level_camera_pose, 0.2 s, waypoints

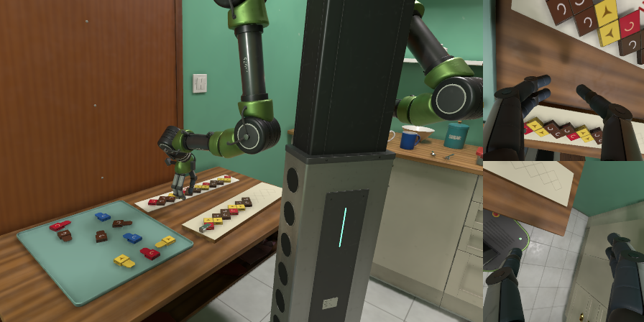R 333 354 1127, -17 83 53, 26 -48 84, 126, tips 0 -75 146, 12 74 147, -12 74 147. L -189 499 1100, 1 100 1, 46 -1 89, 39, tips 0 29 145, 12 -27 147, -12 -27 146. Base. Camera 570, 1 31 95, 100 -5 0
R583589532483583553526452584126t500500500i500500500m500500500 L453625525501600501546499589039t500500500i500500500m500500500 B500500500

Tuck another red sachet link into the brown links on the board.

R583588532483582554526451583126 L433625518500600500517500599037i500501500m500501500
